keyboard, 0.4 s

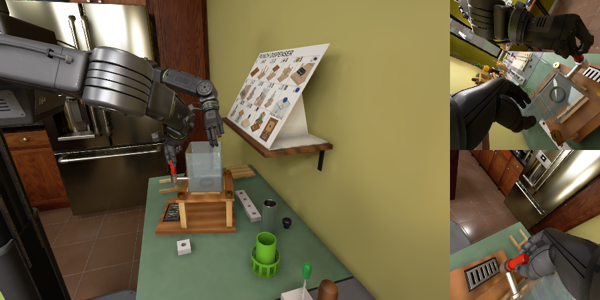R -194 319 717, 1 100 0, -50 1 86, 14, tips 12 25 104, 20 52 105, 6 52 105, -8 36 47, -18 35 43. L -44 265 773, 21 98 0, 0 0 100, 23, tips 13 -22 104, 20 -57 106, 5 -57 106, -8 -34 55, -18 -33 50. Base. Camera 549, -1 36 93, 100 2 0

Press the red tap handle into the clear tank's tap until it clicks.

R> a1 f2 x14 thumb 2 1 0
